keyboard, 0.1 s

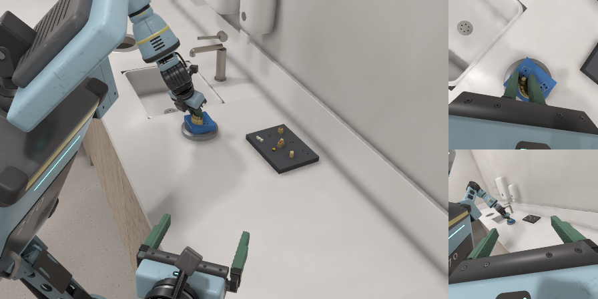R -5 517 475, 26 7 96, 97 -1 -26, 110. L -52 857 1315, 29 87 39, 80 1 -60, 21. Base. Camera 917, 3 61 79, 100 -5 0

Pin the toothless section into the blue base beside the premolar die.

L> r4 z9
